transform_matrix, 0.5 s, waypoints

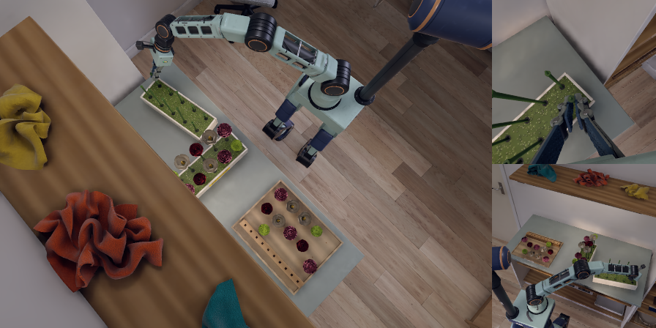R 467 -624 158, 45 -21 -87, -42 -91 0, 7. Base. Camera 647 80 1260, -13 -12 -98, -66 75 0
matrix: 0.787 -0.419 0.452 0.467 -0.365 -0.908 -0.205 -0.624 0.497 -0.003 -0.868 0.158; gripper: 0.007
base: 0.000 0.000 0.000

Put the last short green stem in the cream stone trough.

matrix: 0.788 -0.418 0.452 0.466 -0.365 -0.908 -0.205 -0.625 0.496 -0.004 -0.868 0.149; gripper: 0.000
